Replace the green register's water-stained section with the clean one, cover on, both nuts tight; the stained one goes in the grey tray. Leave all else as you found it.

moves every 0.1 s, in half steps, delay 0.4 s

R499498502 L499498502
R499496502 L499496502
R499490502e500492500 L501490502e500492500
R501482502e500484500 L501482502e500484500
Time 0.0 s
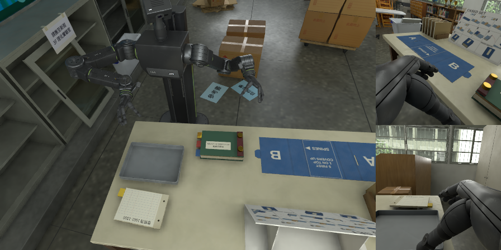C549 R414695428545565439450461422081t513490603i518589604m503590605r489590602l476588586e336665499 L562704460460563434415502553081t513510603i518411604m503411605r489410602l476412586e540723559

R501472502e500472500 L501472502e498472501
R501462502e500462500 L499462502e498464501
R499452502e500454500 L499452502e498454501
R499444502e500446500 L499444502e502446499
R499436502e501440502 L499434502e506442498
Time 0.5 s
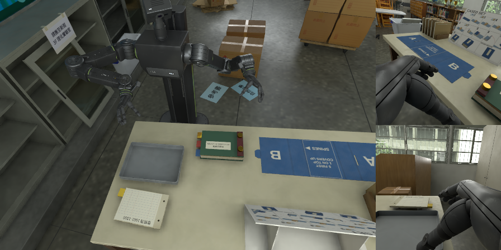C549 R414694428545565439450461422081t513490603i518589604m503590605r489590602l476588586e336662499 L562702460460563434415502553081t513510603i518411604m503411605r489410602l476412586e540721559

R501432502e501438502 L501432502e508440498
R501436502e500442500 L501436502e504442499
R501438502e500442500 L501440502e502442499
R499442502e500444500 L499442502e500442500
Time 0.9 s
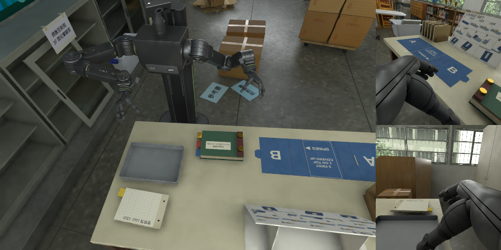C549 R414686428545565439450461422081t513490603i518589604m503590605r489590602l476588586e336654499 L562694460460563434415502553081t513510603i518411604m503411605r489410602l476412586e541713559

R499442502e500444500 L499442502e500442500
R499442502e500444500 L499442502e500442500
R499444502e500444500 L499444502e498444501
R499444502e500444500 L499442502e500444500
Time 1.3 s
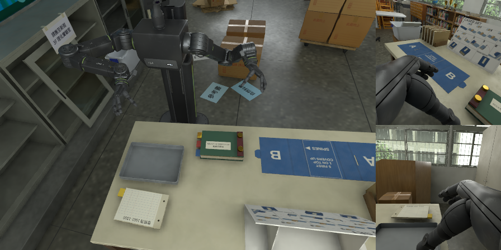C549 R414675428545565439450461422081t513490603i518589604m503590605r489590602l476588586e336644499 L562683460460563434415502553081t513510603i518411604m503411605r489410602l476412586e541703558

R499446502e500444500 L499444502e500446500
R501446502e500446500 L501446502e500446500
R501444502e500446500 L501444502e500446500
R501444502e500446500 L501444502e500446500
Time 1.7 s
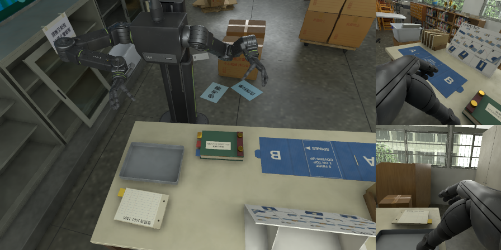C549 R414666428545565439450461422081t513490603i518589604m503590605r489590602l476588586e336635499 L562674460460563434415502553081t513510603i518411604m503411605r489410602l476412586e541694558

R499444502e500446500 L499444502e498446501
R499444502e500444500 L499444502e500444500
R499444502e500446500 L499446502e498446501
R499444502e500444500 L499444502e500446500
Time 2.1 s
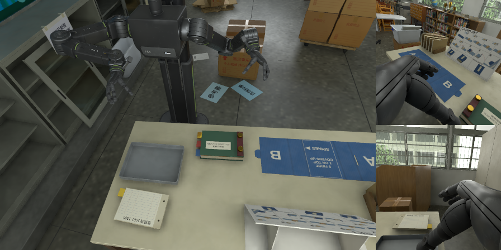C549 R414657428545565439450461422081t513490603i518589604m503590605r489590602l476588586e336626499 L562665460460563434415502553081t513510603i518411604m503411605r489410602l476412586e542685558

R499446502e500446500 L499446502e498446501
R499444502e500446500 L499444502e500446500
R499444502e500446500 L499444502e500446500
R499444502e500446500 L501444502e500446500
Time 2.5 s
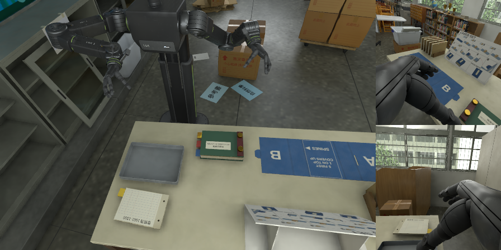C549 R414648428545565439450461422081t513490603i518589604m503590605r489590602l476588586e336617499 L562656460460563434415502553081t513510603i518411604m503411605r489410602l476412586e541676558

R501442502e500444500 L501442502e500444500
R501442504e500444500 L501442502e500444500
R501444504e500444500 L499444502e498444501
R499442504e500444500 L499442502e500444500
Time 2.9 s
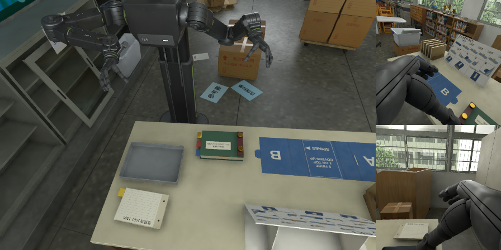C549 R414639428545565439450461422081t513490603i518589604m503590605r489590602l476588586e336608499 L562647460460563434415502553081t513510603i518411604m503411605r489410602l476412586e541667558

R499442502e500444500 L499442502e500444500
R499444502e500444500 L499442502e500444500
R499448502e500446500 L499448502e496446501
R499456502e501450498 L499456502e490450503
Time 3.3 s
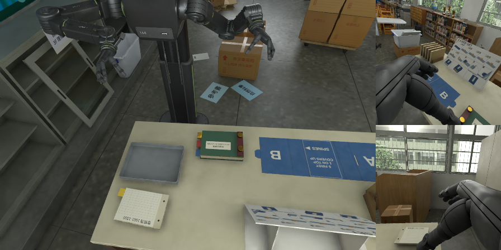C549 R414630428545565439450461422081t513490603i518589604m503590605r489590602l476588586e336599499 L562638460460563434415502553081t513510603i518411604m503411605r489410602l476412586e541658558

R499464502e501460498 L499464504e490460503
R499476502e499474498 L499476504e494472502
L499486502
hold
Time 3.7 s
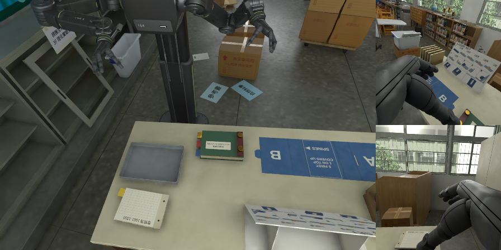C549 R414621428545565439450461422081t513490603i518589604m503590605r489590602l476588586e336590499 L562629460460563434415502553081t513510603i518411604m503411605r489410602l476412586e541649559

L501496502
hold
hold
hold
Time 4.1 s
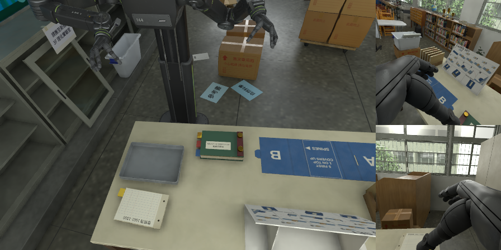C549 R414618428545565439450461422081t513490603i518589604m503590605r489590602l476588586e336587499 L562626460460563434415502553081t513510603i518411604m503411605r489410602l476412586e540645559

hold
B502506498
B504515493
B507526488
R511498497 B510536484
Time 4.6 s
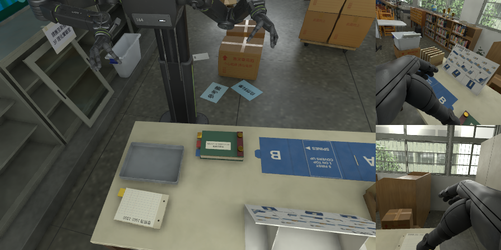C549 R414617428545565439450461422081t513490603i518589604m503590605r489590602l476588586e336587499 L562626460460563434415502553081t513510603i518411604m503411605r489410602l476412586e540645559

B513545481
B515551478
B517555476
B517557475
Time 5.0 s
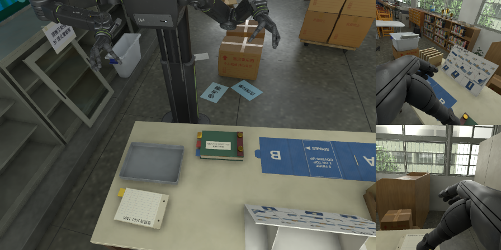C549 R417617426544565437448461424081t513490603i518589604m503590605r489590602l476588586e344587497 L565625454459563435417503555081t513510603i518411604m503411605r489410602l476412586e550645550

B517558474
B517557475
B516553476
L499498502 B514548479
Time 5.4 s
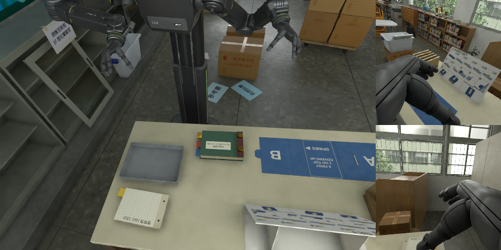C549 R430617415539565435443461427081t513490603i518589604m503590605r489590602l476588586e361587492 L580625433454563438421502561081t513510603i518411604m503411605r489410602l476412586e571645530

B512540482
B509531486
B506522491
B503511495
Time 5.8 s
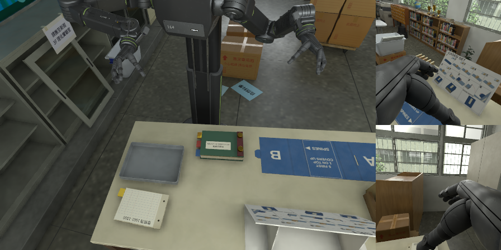C549 R442617403534565432438461432081t513490603i518589604m503590605r489590602l476588586e378587486 L593626410449563442426502567081t513510603i518411604m503411605r489410602l476412586e590645508

hold
hold
hold
hold
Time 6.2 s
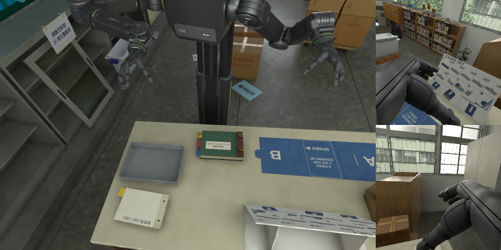C549 R447617397531565431435461434081t513490603i518589604m503590605r489590602l476588586e385587483 L598626398447563444428502569081t513510603i518411604m503411605r489410602l476412586e598645499

hold
hold
hold
hold
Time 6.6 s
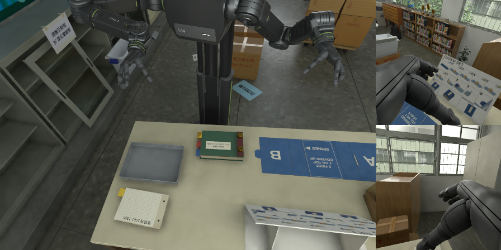C549 R446617398531565431435461434081t513490603i518589604m503590605r489590602l476588586e385587483 L597625399447563443428502570081t513510603i518411604m503411605r489410602l476412586e597645499

hold
hold
Ri501500500r500491501l500498501
Rm501500500r500464495l502480506
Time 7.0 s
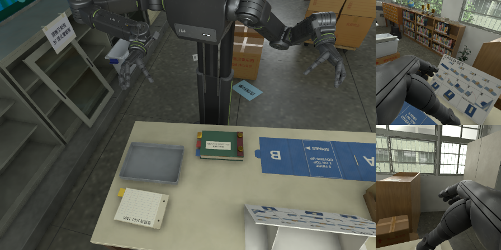C549 R447617397531565431435461434081t513490603i518589604m503590605r489590602l476588586e385587483 L598626398447563444428502570081t513510603i518411604m503411605r489410602l476412586e598645499

Ri502500500m502500500r502447472l505455497
Rr502458456l506449473
Rr502482464l503469461
Rl501491472
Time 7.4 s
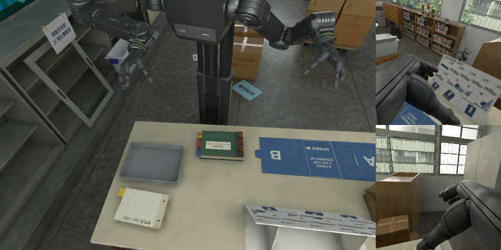C549 R447617397531565431435461434081t513490603i518589604m503590605r489583603l477586587e385587483 L598625398447563443428502570081t513510603i518411604m503411605r489410602l476412586e598645499

Rl500501487
Rr500500496l501501495
R502502501
R509510502503496503500r500500498
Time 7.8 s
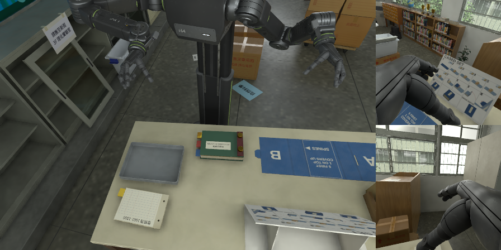C549 R447617398531565431435461434081t513490603i520589604m505590605r491533561l482532558e385587483 L598625398447563443428502570081t513510603i518411604m503411605r489410602l476412586e598645499

R520526498507488508500e505522488
R536546495513480517500e506542479
R555568494517470522500e514566471
R572588495519462528500e521586464
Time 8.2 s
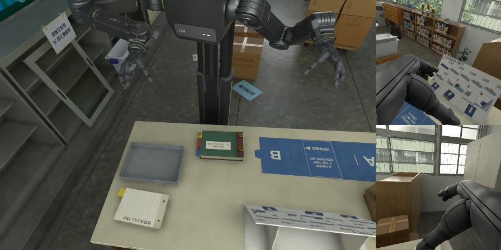C549 R447617397531565431435461434081t513489603i520589604m505590605r491533556l482533551e385587483 L598625398447563443428502570081t513510603i518411604m503411605r489410602l476412586e598645499

R587604499518452532500e529606464
R604616506517444535500e540628467
R617622513514438533500e549646477
R625624520510434533500e562660490
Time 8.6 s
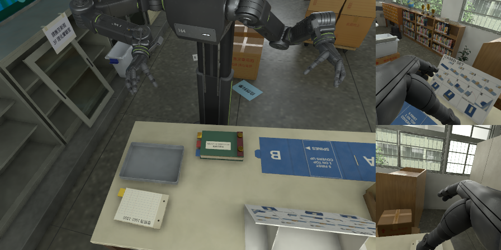C549 R453626397532573440448461424081t513489603i520589604m505590605r492533556l482533550e387596478 L598625398447563443428502570081t513510603i518411604m503411605r489410602l476412586e597645499

R630622528502432529500e578670508
R631618533495434526500e590672527
R627612539490438522500e602670546
R619604541484444517500e612660564
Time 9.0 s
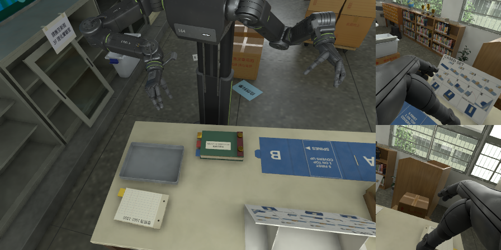C549 R470645397533585458482463409081t513489603i520589604m505590605r492533556l482533550e395618473 L598625398447563443428502570081t513510603i518411604m503411605r489410602l476412586e598645499

R609598542479452515500e619644581
R598590541477462513500e622626592
R584584543476470511500e621604597
R571576541478478511500e615582597
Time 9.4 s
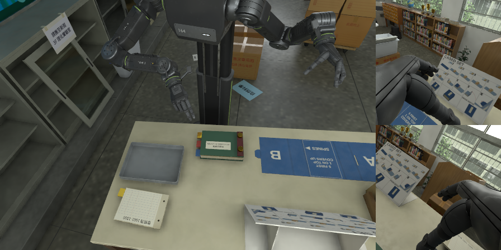C549 R489663402533589469517462409081t513489603i520589604m505590605r492533556l482533550e406638476 L598625398447563444428502570081t513510603i518411604m503411605r489410602l476412586e598645499

R558568539482484510500e605562591
R545560537485490511500e592544583
R535550531488494510500e577530568
R524536524492496507500e557518552
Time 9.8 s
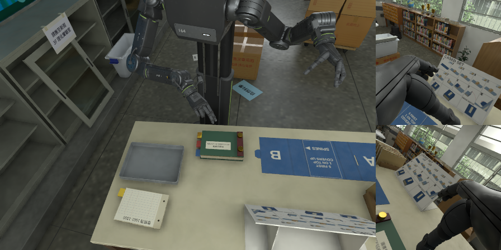C549 R508680409533588467543454422081t513489603i520589604m505590605r492533556l482533550e430663493 L598625398447563443428502570081t513510603i518411604m503411605r489410602l476412586e598645499

R513522517e537510533
hold
R501504504
R498502501498500501500
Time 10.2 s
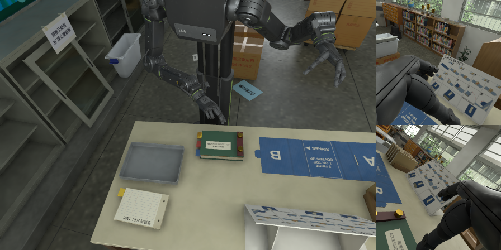C549 R515689414531587461551451429081t513489603i520589604m505590605r492533556l482533550e443669505 L598625398447563443428502570081t513510603i518411604m503411605r489410602l476412586e598645499

hold
hold
hold
hold
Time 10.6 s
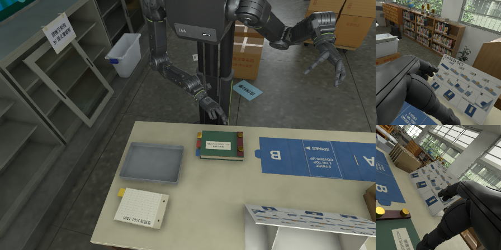C549 R517691416530587460552450430081t513489603i520589604m505590605r492533556l482533550e445670507 L598625398447563443428502570081t513510603i518411604m503411605r489410602l476412586e598645499

Li501500500r500509501l500502501
Lm501500500r500536496l502520506
Li502500500m502500500r502553473l505545497
Lr502543457l506551473
Lr502519463l503531461
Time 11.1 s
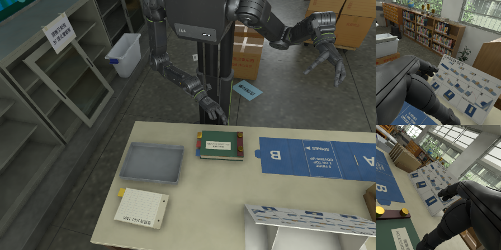C549 R517692416530586460552450431081t513489603i520589604m505590605r492533556l482533550e445670507 L598625398447563443428502570081t513510603i518411604m503411605r489412602l476413586e598645499

Ll502509469
Ll500500489
Lr500499496l501500496
L500502500
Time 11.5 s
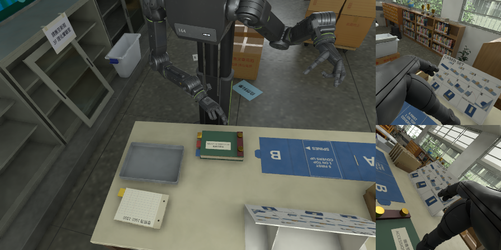C549 R517692416530586460552450431081t513489603i520589604m505590605r492533556l482533550e445670507 L598625398447563443428502570081t513510603i520411604m505411605r491467563l482468564e598645499

L503510495501498496500l500499498
L507528488499494490500e495498506
L512548478499492482500e493500512
L514572471500492471500e491500517
L509594468500494460500e487500521
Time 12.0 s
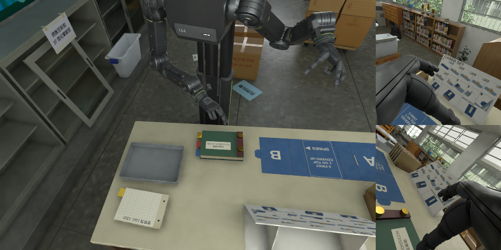C549 R517692416530586460552450431081t513489603i520589604m505590605r492533556l482533550e445670507 L598626398447563443428502570081t513511603i520411604m505411605r491466556l482468551e597645499

L498614471499498450500e483500526
L478628477499506442500e478500532
L451636490499518435500e475498535
L418640504497532430500e472496538
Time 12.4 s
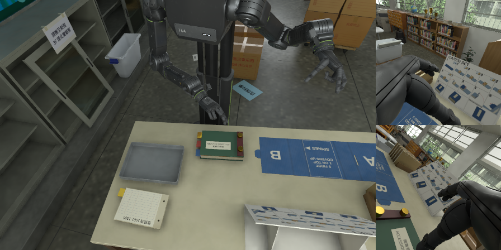C549 R517692416530586460552450431081t513489603i520589604m505590605r492533556l482533550e445670507 L601635394457569441426510567081t513511603i520411604m505411605r491466556l482467550e596645501

L383636521496546430500e470494540
L352628537495558435500e471492542
L328616554493568442500e473488542
L316600568493572450500e476484539
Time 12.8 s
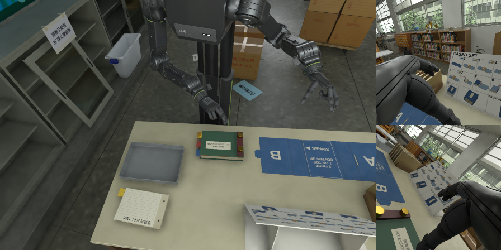C549 R517692416530586460552450431081t513489603i520589604m505590605r492533556l482533550e445670507 L598656390479579442436534569081t513511603i520411604m505411605r491466556l482467550e592645506

L318584581492572461500e481484535
L331564583493568471500e486484529
L358548577494558479500e492486523
L395530561496542487500e498488513
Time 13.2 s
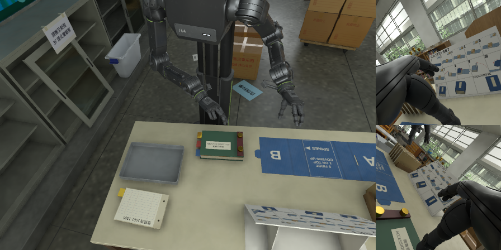C549 R517692416530586460552450431081t513489603i520589604m505590605r492533556l482533550e445670507 L575677395492582444477553582081t513511603i520411604m505411605r491466556l482467550e586645513

L436516538498526494500e502492508
L470506519499514498500e504494501
L490502507e506496498
hold
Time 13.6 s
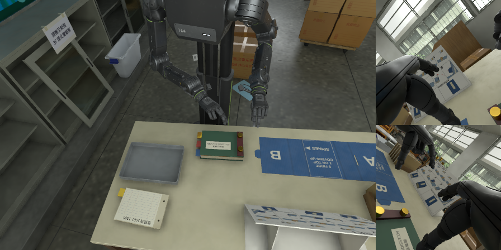C549 R517692416530586460552450431081t513489603i520589604m505590605r492533556l482533550e445670507 L548688408487582444516557580081t513511603i520411604m505411605r491466556l482467550e583643518

hold
hold
R505518496t500502501i500495501m500498500 L496512487514496498500t500498501i500505501m500502500
R511538488t500505501i500492501m500495500 L494524473525492494500t500493501i500510501m500508500
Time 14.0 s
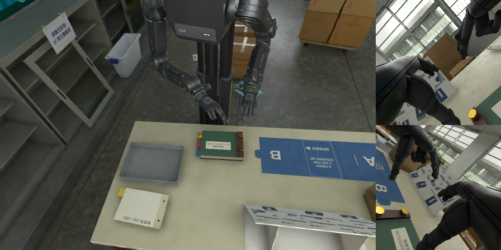C549 R517692416530586460552450431081t513489603i520589604m505590605r492533556l482533550e445670507 L543689411483582445524557578081t513511603i520411604m505411605r491466556l482467550e583642518

R518554482t500504501m500495500 L494536460537490491500t500489501i500514501m500512500
R521560479t500506501i500495500m500495500 L495542456541488490500t500487500i500512500m500512500
R519564480t500506500i500495500m500495500 L495544456543488489500t500488500i500511500m500512500
R517564480i500495500m500495500 L494544458545488489500t500488500i500511500m500512500e542526370
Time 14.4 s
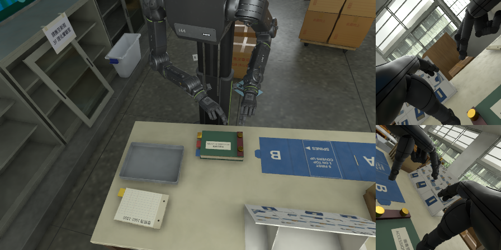C549 R517693416530586460552450431081t513491604i520585605m505588605r492533556l482533550e446670507 L542690410484584448523555580081t513509604i520415605m505412605r491466556l482467550e588643513

R516562483t500504500i500495500m500495500 L492542459545488489500t500493500i500504500m500511500e526526373
R514560485501500502500t500505500i500495500m500495500 L492542459543488489500t500494500i500504500m500505500e511526379
R511558488t500505500i500495500m500495500 L494552460541490490500t500496500m500503500e495528395
R508556491t500505500i500495500m500495500 L495560464537492491500t500499500
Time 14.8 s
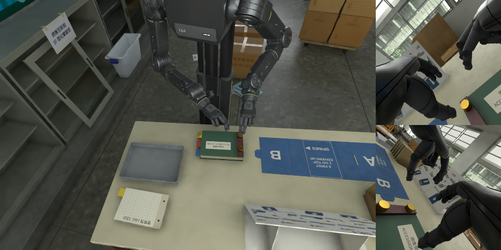C549 R520703412530586460552450431069t513498605i520578605m505582605r492533556l482533550e450670503 L542698403491594467520534592052t513494604i520431606m505428605r491466556l482467550e598648493

R505552496t500505500i500495500m500495500 L496562474527494494500t500492499i500506499m500506499r500500498l500500499
R502546499t500505500i500495500m500495500 L496554487516496497500t500498500i500502500m500501500r500500499l501500500
R499530502t500504500i500495500m500495500 L497536497i500499500m500499500r500500501
Rt500504500i500495500m500495500 Lr500500501l500500501
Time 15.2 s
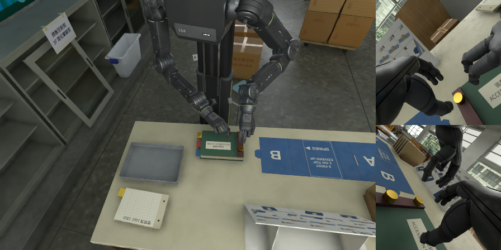C549 R523712409530587460552450431058t513503605i520572605m505576605r492533556l482533550e453669500 L541705398497599487515513598039t513487604i520436606m505435605r491466556l482467550e599651479

R499506504t500505500i500495500m500495500
Rt500504500i500495500m500495500 Lt500501500
Rt500504500i500495500m500495500 L500500500
Rt500504500i500495500m500495500
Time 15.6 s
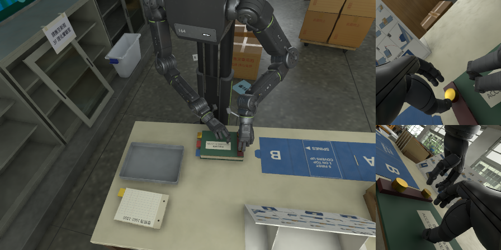C549 R523720409529587460552450431044t513510604i520565605m505569605r492533556l482533550e455669497 L541714395500600500513500599034t513484604i520438605m505437605r492466555l482467550e595655471

Rt500503500i500495500m500495500
Rt500503500i500495500m500495500
Rt500504500i500495500m500495500
Rt500504500i500495500m500495500
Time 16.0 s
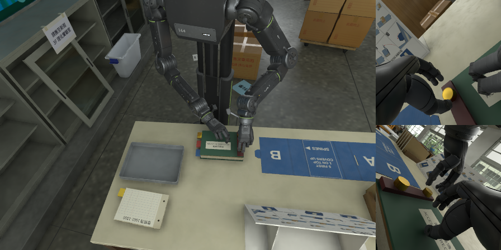C549 R523721409529587460552451431032t513516604i520559605m505563605r492533556l482533550e455669497 L541715395500600500513500599036t513485604i520437605m505436605r492466556l482467550e595655471

Rt500504500i500494500m500495500
Rt500504500i500494500m500495500
Rt500504500i500494500m500495500
Rt500504500i500494500m500495500
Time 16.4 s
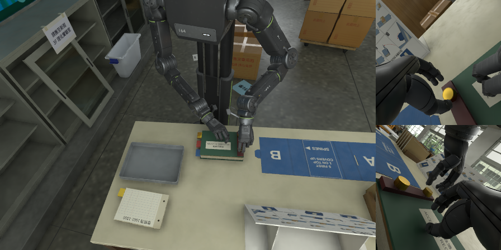C549 R523721409529587460552451431022t513520604i520552606m505556605r492533556l482533550e455669497 L541715395500600500513500599036t513485604i520437605m505436605r492466556l482467550e595655471

Rt500504500m500495500
Rt500504500i500497499m500495500
Rt500505500m500495500
Rt500505500m500495500
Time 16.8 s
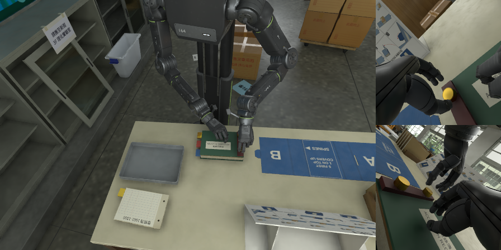C549 R523721409529587460552450431011t513525604i520546606m505550605r492533556l482533550e455669497 L541715395500600500513500599036t513485604i520437605m505436605r492466556l482467550e595655471

R501508502t500505500 L501508502
R500516500499500498500t499505500 L501520502
R500524500t499505500 L501530502
R500528500t500505498i499498499m500498498r500500499 L500532500
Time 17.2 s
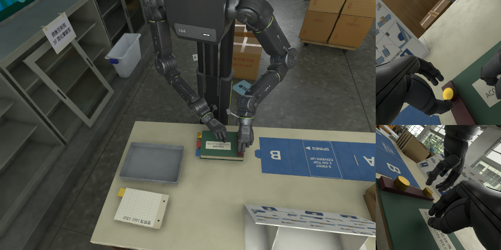C549 R523721409529587460552450431001t513529604i520541605m505545606r492533556l482533550e455669497 L541715395500600500513500599036t513485604i520437605m505436605r492466556l482467550e595655471

R501530502t501512495i498493498m500494496r500500498l500500498 L500524500
R501534502t502517492i497489496m499490494r500500497
R502530501502500499500t502515493i496487495m498487494l500500498
R501528502t501509496i497491496m498489496r500500497l500500498 L500502500
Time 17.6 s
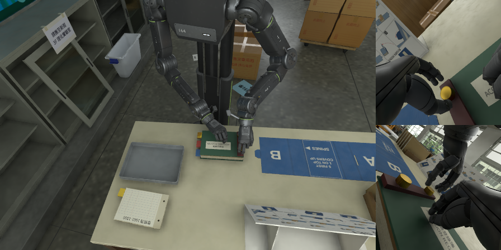C549 R524723408530586460552450431000t513536604i520543605m505542606r492533556l482533550e456668495 L541718395500600500513500599036t513485604i520437605m505436605r492466556l482467550e594656472

Rt500503499i498494498m499492498
R501502498500500500500t500501500i499495498m498493499l500500498 L501502498
Rr500501499
hold
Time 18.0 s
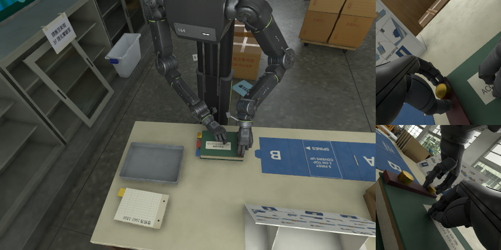C549 R524724408531586458551448432000t513541602i520542606m506543605r492533553l482533548e457668494 L541721395500600500513500599036t513485604i520437605m505436605r492466556l482467550e593657472

Rr500501500l500500501
hold
R498504501
R498502501
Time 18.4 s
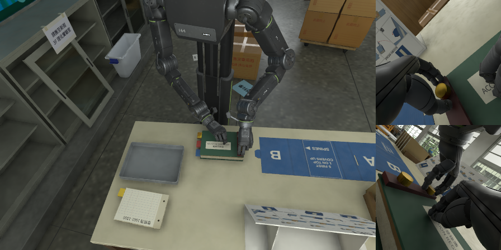C549 R524724408531585458551448432000t513539603i520540605m505541606r492534551l482533546e456668495 L541721395500600500513500599036t513485604i520437605m505436605r492466556l482467550e593657472

Rt501503499
R499500502t500502498i499498499
R499498502t500501499i500499500m500499498r500500501
Rt499499500i500501500m500500499
Rt500505498i499498499m500497498l501500500
R499502504t501508497i498496498m499495497r500500499l501500499
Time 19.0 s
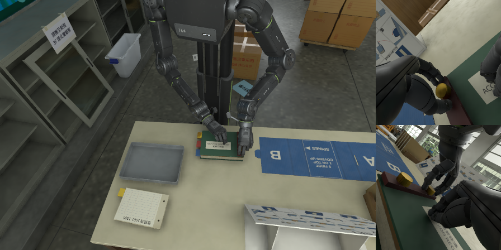C549 R524724408531585458551448432000t513538603i520540605m505540606r492534551l482533547e456668495 L541721395500600500513500599036t513485604i520437605m505436605r492466556l482467550e593657472

R499504504502500501500t501510496i498495498m499494496r500501498 L499498502
R499508504t502511496i498495498m500494496l500501499
R499510502t503511496i498495498m501494497r500501498l500501499
R499514502502500501500t502508497m501492497
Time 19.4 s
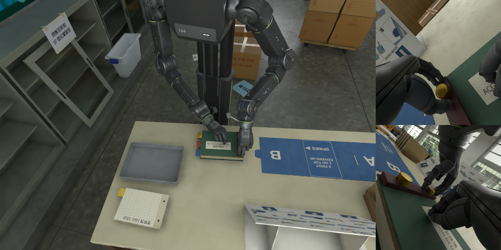C549 R524724408531585458551448432000t512538603i520540605m504541605r492534552l482533547e456668495 L541721395500600500513500599036t513485604i520437605m505436605r492466556l482467550e593657472

R499516502t501502500i499497499m500494499
R499518504503500503500m499494498r500499501
Rl500499501
hold
